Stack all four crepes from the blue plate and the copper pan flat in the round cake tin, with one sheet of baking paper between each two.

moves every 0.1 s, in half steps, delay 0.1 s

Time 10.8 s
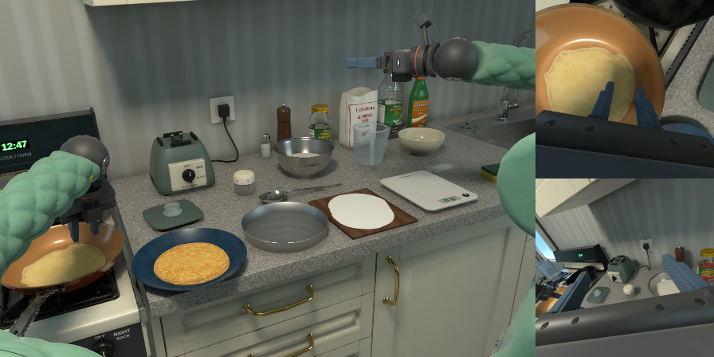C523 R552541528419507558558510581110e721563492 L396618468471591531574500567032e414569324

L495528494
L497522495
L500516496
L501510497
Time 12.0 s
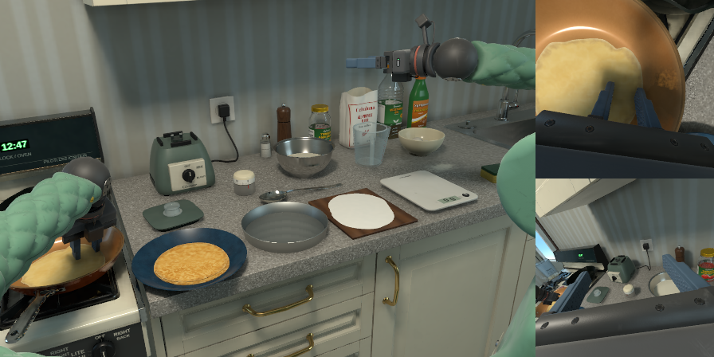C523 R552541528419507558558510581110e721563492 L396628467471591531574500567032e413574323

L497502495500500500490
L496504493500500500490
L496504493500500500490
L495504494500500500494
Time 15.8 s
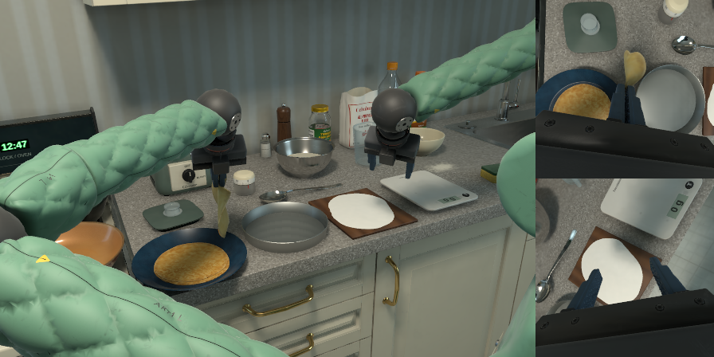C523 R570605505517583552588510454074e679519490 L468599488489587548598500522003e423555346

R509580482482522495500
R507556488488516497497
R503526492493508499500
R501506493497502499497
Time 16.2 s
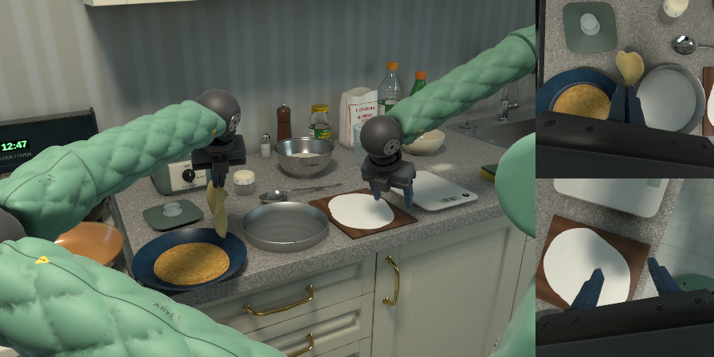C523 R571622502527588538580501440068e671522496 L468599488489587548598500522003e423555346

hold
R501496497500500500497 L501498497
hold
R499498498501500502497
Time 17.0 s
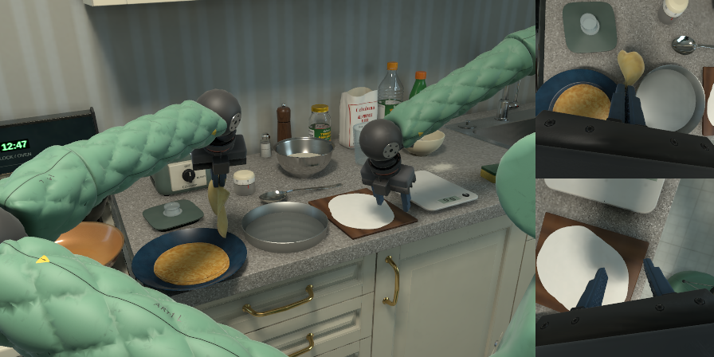C523 R571623501528589536580500439056e671523496 L469599488489587548598500522003e423555346

hold
R499496498502500499497
hold
R499496498500500500497
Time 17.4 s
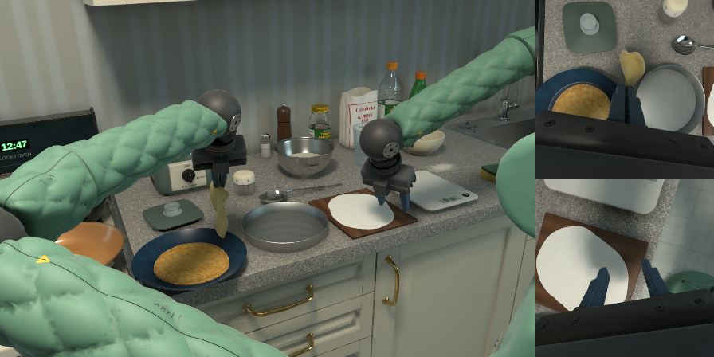C523 R572623501528589537580500439050e671523496 L469599488489587548598500522003e423555346

R501498497
R501498497500500500497
hold
R500496496500500500497
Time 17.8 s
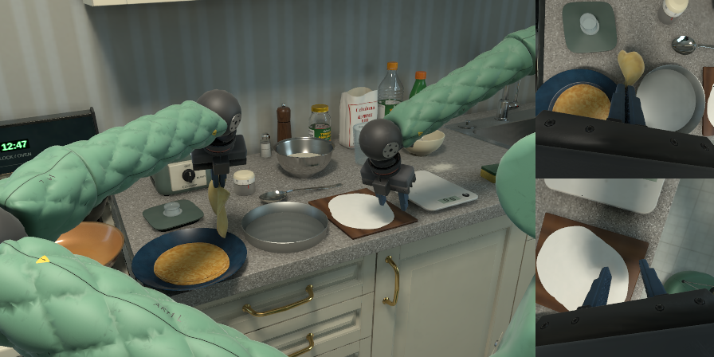C523 R571623501528589537580500439044e671523496 L469599488489587548598500522003e423555346

hold
R501496497500500500497
hold
R499498498500500500497
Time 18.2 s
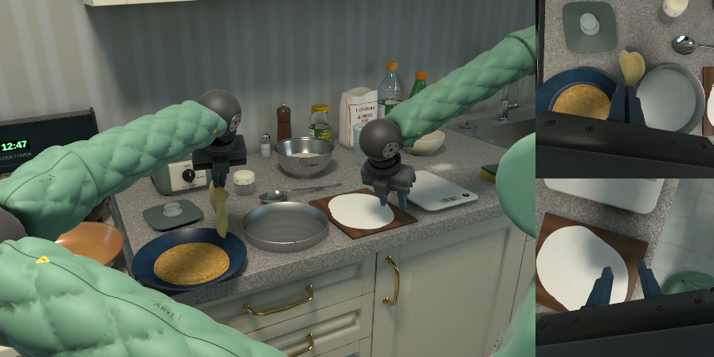C523 R572623501528589536580500439038e671523496 L469599488489587548598500522003e423555346

hold
R501496497500500500497
R501496497
R501496497500500500497 L515500499
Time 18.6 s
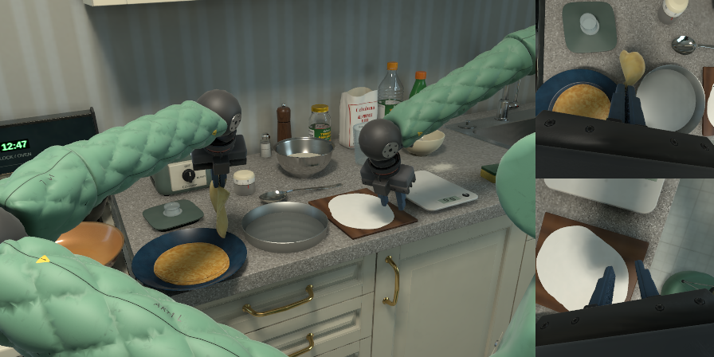C523 R571623501528589536580500439032e671523496 L469599488489587548598500522003e423555346

L539504503
R501498497502500499497 L563514510
R501498497 L578524513e519490553
L583536515e520496559
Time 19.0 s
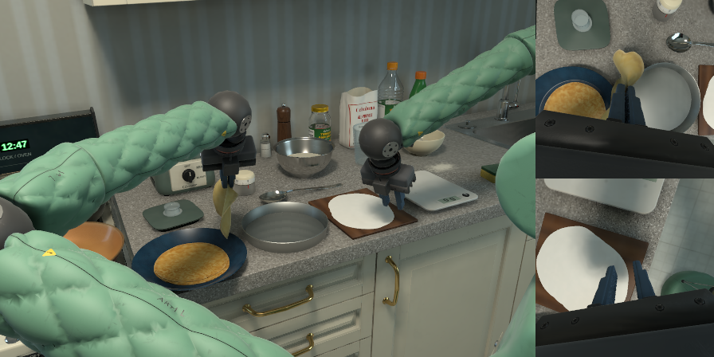C523 R572623501528589536580500439026e671523496 L475601489489587549598500522003e424555350

L580542514e519502562
L578548513
R498496496 L578544513
R498496496500500500497 L576548514
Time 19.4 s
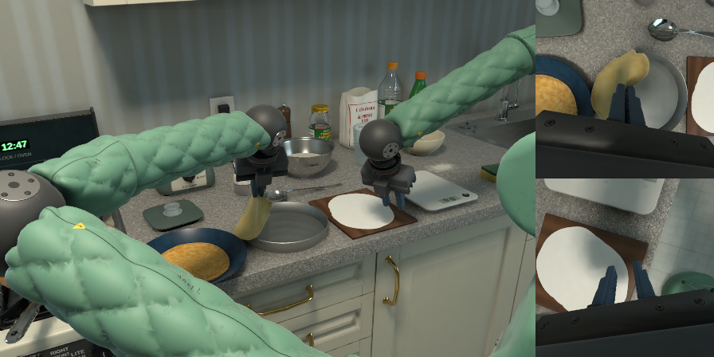C523 R572623501528589537580500439026e670522496 L492609493489587548597500522003e428553361

L571556514
L562562512e521520561
L554566509e518522556
L547560506
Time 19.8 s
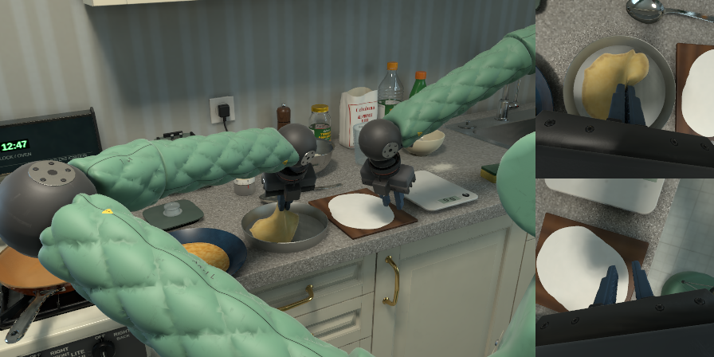C523 R571623501528589537580500439023e670522496 L506621496489587548597500522003e433555373

L536546505
L521524503
hold
L503500496
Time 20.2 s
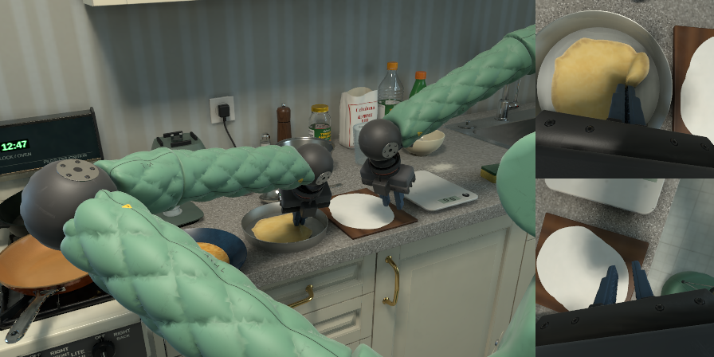C523 R571623501528589537580500439023e670522496 L514631498489587548598500522003e435558381

hold
hold
hold
L499496498500500500525
L499494498
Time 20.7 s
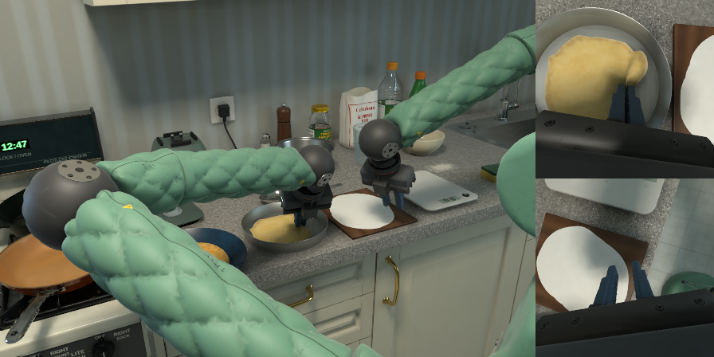C523 R571623501528589537580500439023e670522496 L514632498489587548598500522003e436558381

L501492497
L500488496
L496468493500504500500
L489448487500510500500
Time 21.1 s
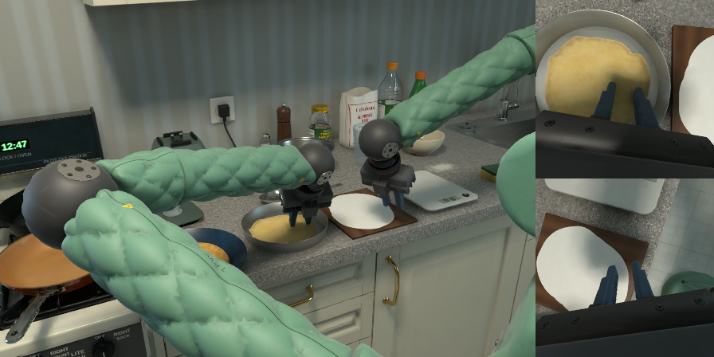C523 R571623501528589537580500439023e670522496 L514630498489587548598500522028e436558381

L476436474501518502500
L459440458501524502500e465500433
L443458443500530500497e453516414
L432476433500534500500e446534402
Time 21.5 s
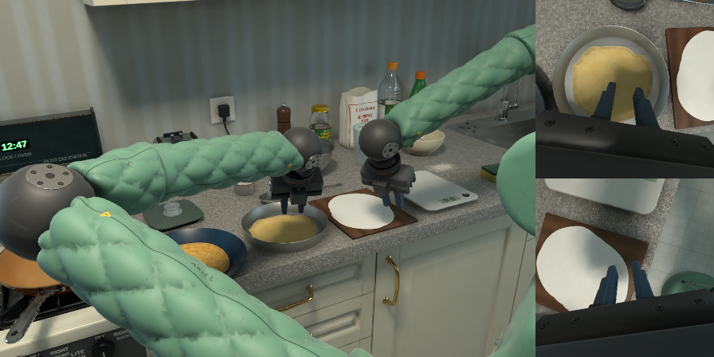C523 R571623501528589537580500439023e670522496 L508619492495587550600501508028e432556371

L427492429498536501500e444548398
L426494427498534501496e448552398
L426496427498534501500e455552399
L425498423498534501500e460554395
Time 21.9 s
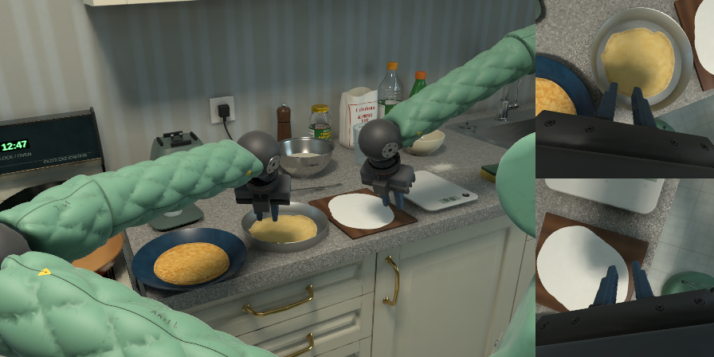C523 R571623501528589537580500439023e670522496 L493617478507587549599501484023e421562350

L425506423498532501500e466556399
R498498496 L426512425500528500500e473556404
R491498491 L428518430500524500500e479554412
R483498488 L433522435498522501500e483552419
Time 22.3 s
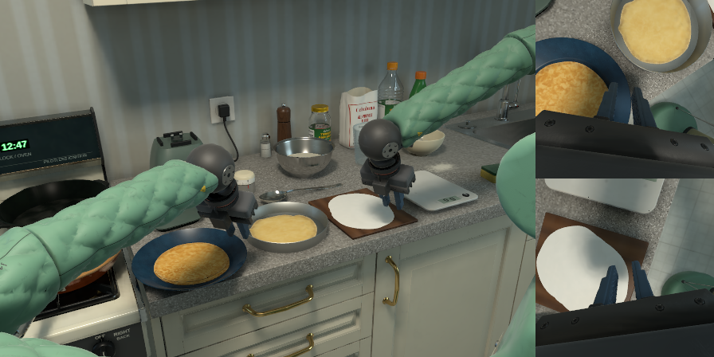C523 R571623501528589537580500439023e670522496 L478619463517587546593502463023e414572328

R480496485e468504516 L449520449498516501500e490540443
R483496488e475514521 L465516464498510501500e494528461
R492498493e482514518 L483508479
Re487506511 L496500493500502500500
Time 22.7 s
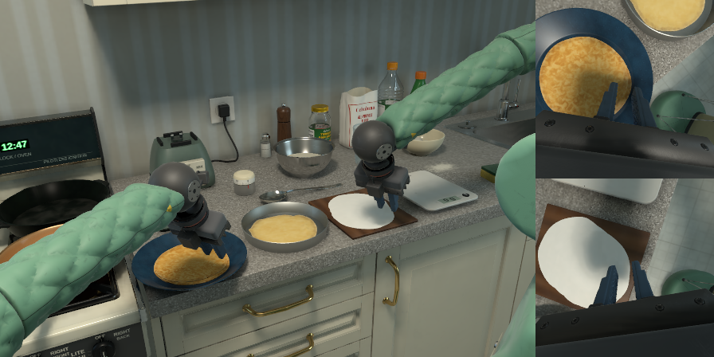C523 R567623498528589537580500439023e666523498 L468623454521588543589502454023e412580313

hold
hold
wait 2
R502496499
R504496498
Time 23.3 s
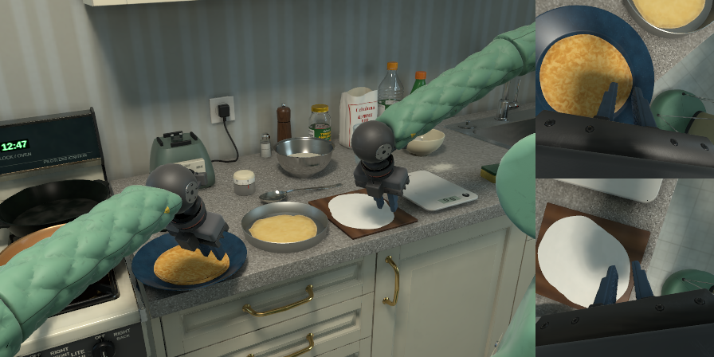C523 R567623498528589537580500439023e666523499 L468623453521587543589502454023e411581312

hold
hold
hold
R504516505 L505516506
R509532509 L508534512
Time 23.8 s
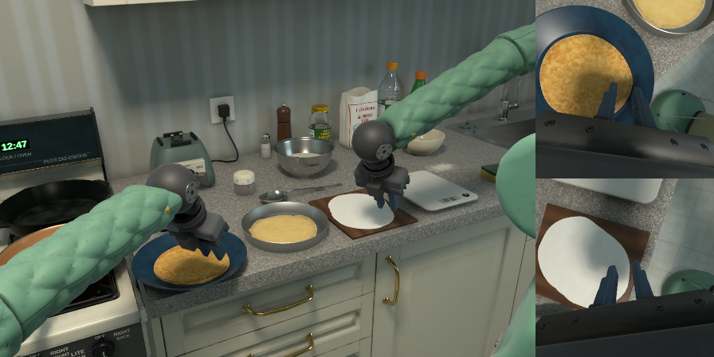C523 R567623498528589537580500439023e666523498 L468623454521587544589502454023e411581312

R511540513 L508540516
R507532510 L507530514
R507522505 L506520508
R505512502 L505512502
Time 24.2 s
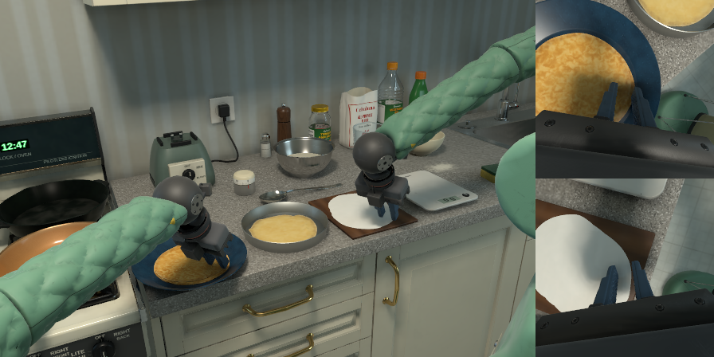C523 R569631501528589537580500439023e665526501 L469631457521588543589501454023e411583315

L504504498
R502498499
hold
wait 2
R501500497 L502500499
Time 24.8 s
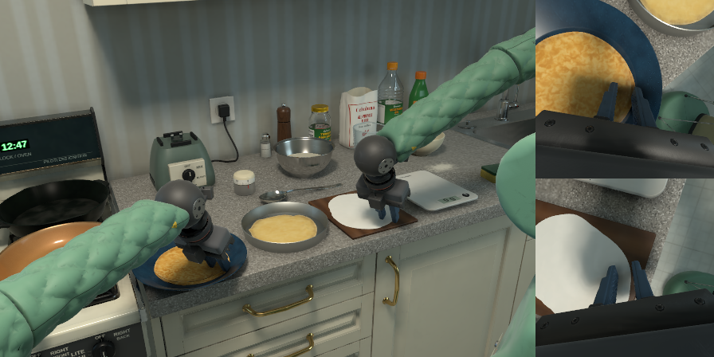C523 R569632501528589537580500439023e665527501 L469632457521587544589502454023e411584316

R501502497 L502502499
R502504499
hold
R502502499 L500502500
R500502500498500501493 L500502500500500500492
R498502501 L498502501
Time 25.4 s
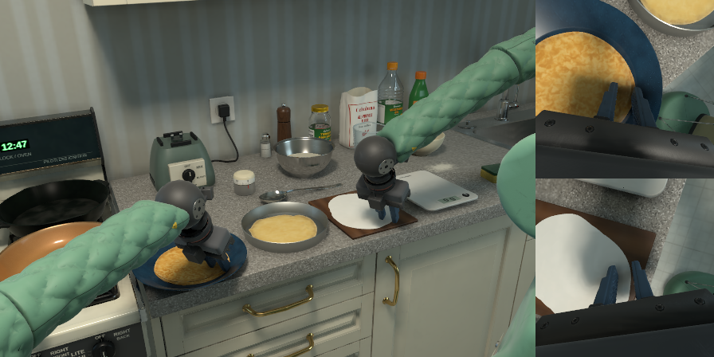C523 R569632501528589537580500439023e665526502 L469632457521587544589502454023e411584316

R497502504500500500487 L495502503498500501486
R495502504 L495502503
R495502504500500500495 L495502503499500498495
R495502504498500501495 L495502503
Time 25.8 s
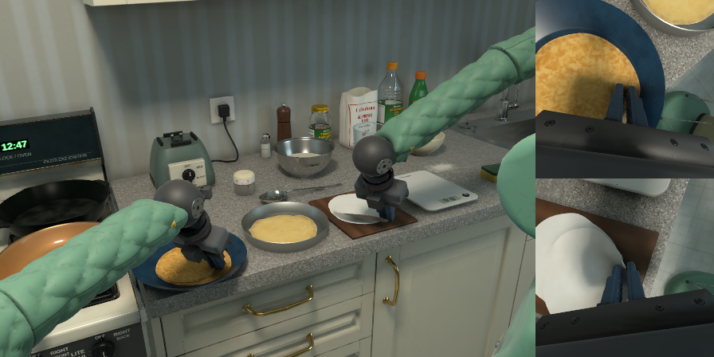C523 R568632502528589537580500439004e664526502 L468632457521588543589502453003e411584316

R497502504 L495502503500500500500
R499502503500500500500
hold
R500502500
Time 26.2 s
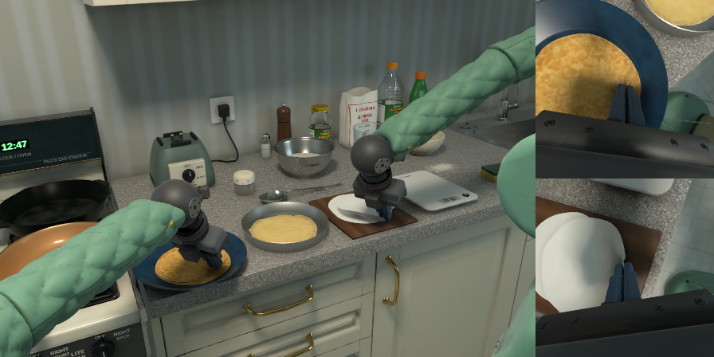C523 R567632503528589537580500439002e663526502 L467632458521587544588502453002e410585316

hold
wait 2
R498476501500498500500 L494478505500494500506
R497448504500494500500 L485450514500488500500
R495416504501492502500e524484481 L477418520500482500500
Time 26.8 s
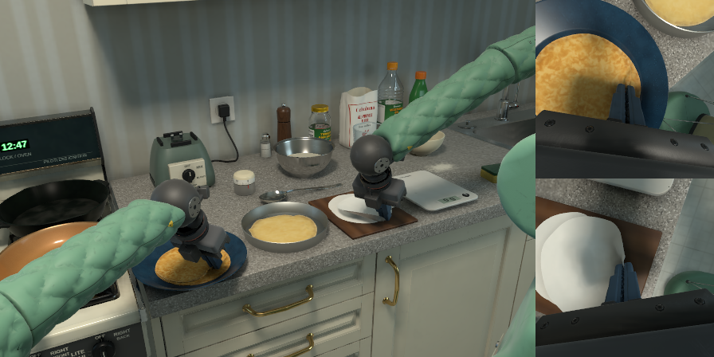C523 R567631503528589537580500440002e664526501 L467632458521587544589501455003e411585316

R496400502501492502500e527482478 L475402521500480500500
R492390502500492500500e519478475 L476392527500476500500
R486396503500490500500e508478476 L481398529502474499500
R472416502500482500500e490480485 L486412531503470501500
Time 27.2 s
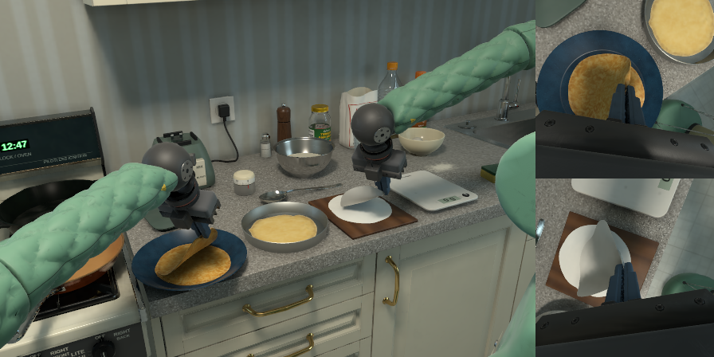C523 R566612504525589539583501445002e671522496 L462614463515588546595501467003e412576319

R458438500502474499500e477484494 L494428529503464501500
R447462497502468499500e462490503 L502438528500460500500
R440478496502464499500e458494509 L508444530502460499500
R438488492500462500500e453496514 L513452531502462499500
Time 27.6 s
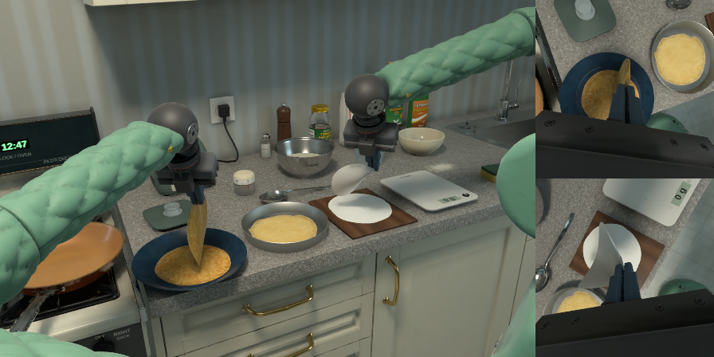C523 R558599504519588543591500459002e669518493 L460598470504587549600501491003e416565325

R436492491501462502500e455518531 L518462536502464499500
R433492490503462501500e455534544 L529478555500472500500
R432496493503462501500e452530539 L537494571500480500500
R433498495500462500500e451514524 L538506568500488500500
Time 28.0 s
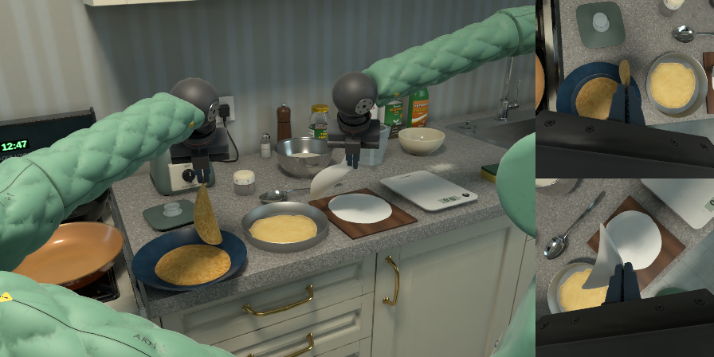C523 R544597503507588547599500484002e662520497 L463591478492587549599500515003e420556335

R432498493500462500500e452506517 L527508547503492501500
R421502488501462502500e440512523 L514504520
R409508487503462501500e430538543 L505500502
R408518489503462501500e427548547 L500498496500500500500
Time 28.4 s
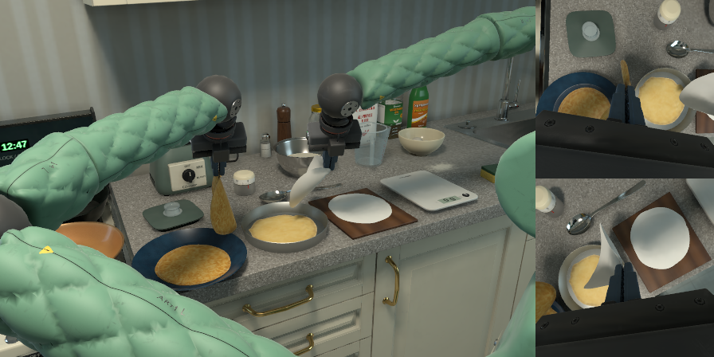C523 R530598502495588547599500511002e653522501 L469593489489587549598500522003e424552346

R417528494501462502500e433540537
R438546497501472502500e442528526
R461568497500484500500e448530525
R489586501e462538527
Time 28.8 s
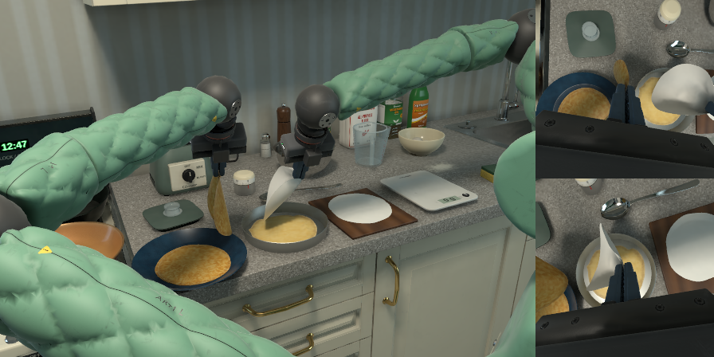C523 R513604501483587545594500535002e642529508 L469593489489587549598500522003e424552347

R511588504501498502500e480540528
R521574507e494536525
R521550506e498528519
R512522501
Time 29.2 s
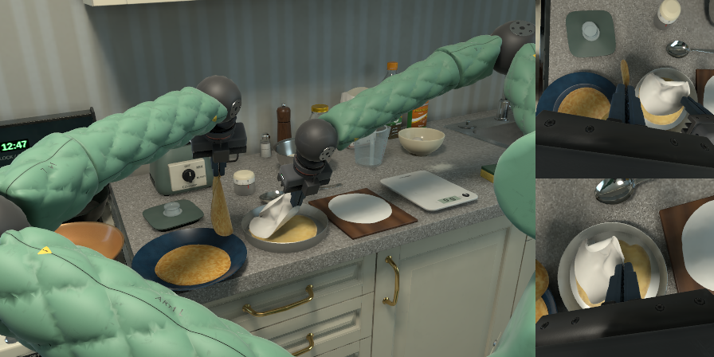C523 R513621502482587545593500538002e638535512 L469593489489587549598500522003e424552347

R505506497 L501496497
hold
hold
hold
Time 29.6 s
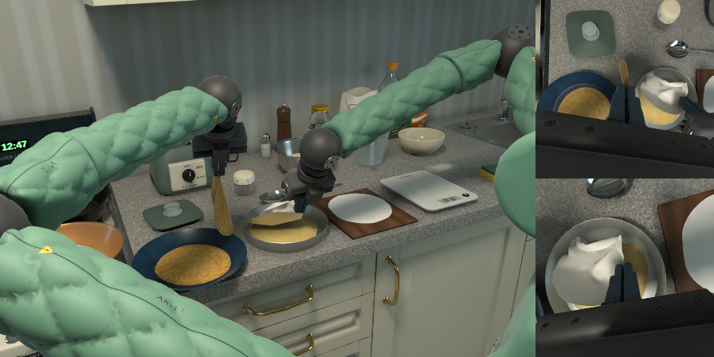C523 R514625502481587545593500538002e639536513 L469593489489587549598500522003e424552347

hold
hold
hold
hold
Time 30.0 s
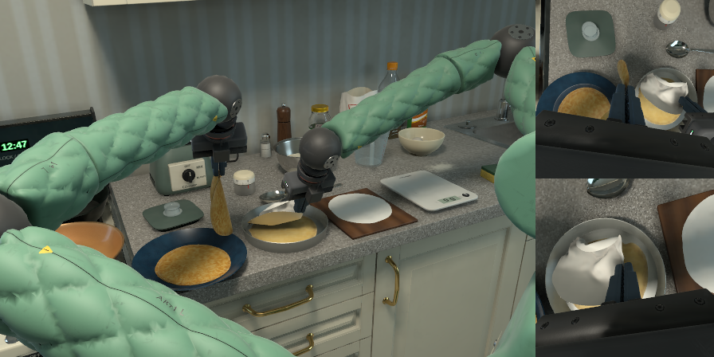C523 R514625502481587545593500538002e639536513 L469593489489587549598500522003e424552347

hold
hold
hold
hold
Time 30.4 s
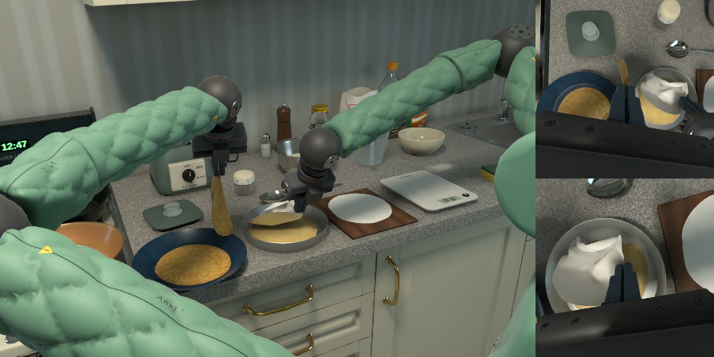C523 R514625502481587545593500538002e639536513 L469593489489587549598500522003e424552347

hold
R500500500
R500512509
R502526517500500500507
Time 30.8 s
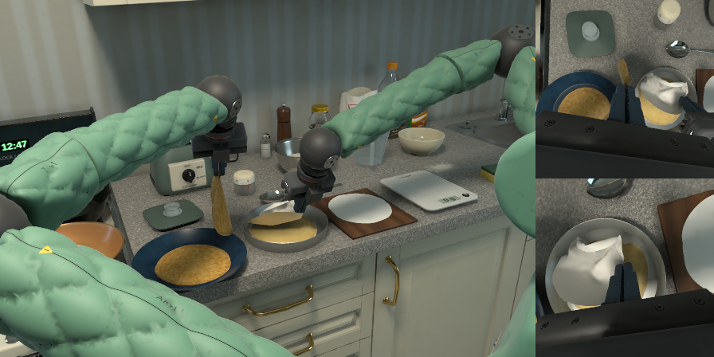C523 R514625502481587545593500538002e639536513 L469593489489587549598500522003e424552347

R503532514
R505530506500500500518
hold
hold
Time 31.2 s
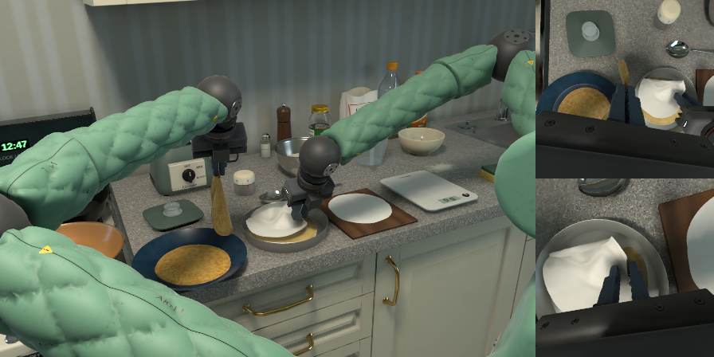C523 R514631505482587545593500538020e638539515 L469593489489587549598500522003e424552347

R501490497
R501484497
R506464499e506500499
R515444499e521496497
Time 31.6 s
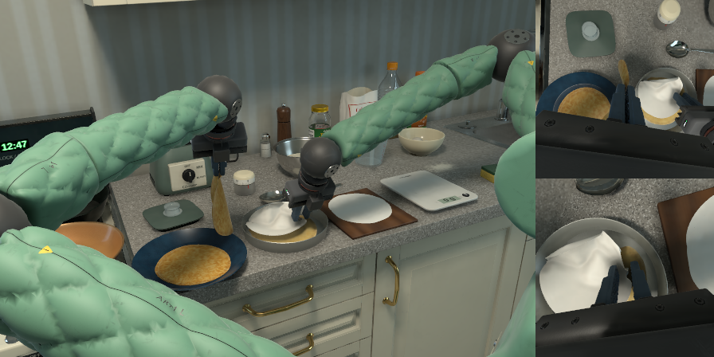C523 R515631505481587545593500538020e639539514 L469593489489587549598500522003e424552347

R533436499500506500500e537492493
R551442500500512500500
R559462502500524500500
R559484502500532500500 L504498498
